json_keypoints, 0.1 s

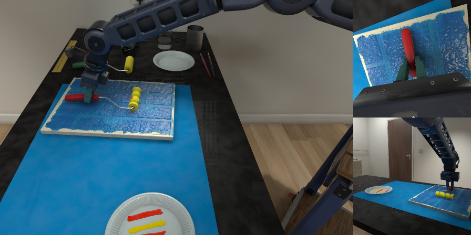R 1034 510 40, 24 21 -95, 65 -76 0, 18. Camera 392 831 541, 47 -59 -66, -75 -66 6
{"arm": {"points": [1005.0, 484.9, 153.7, 1022.1, 524.6, 40.3, 1046.5, 496.0, 40.1]}}

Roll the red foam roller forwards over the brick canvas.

{"arm": {"points": [1002.8, 484.1, 154.7, 1027.6, 518.0, 41.8, 1040.7, 502.5, 41.8]}}
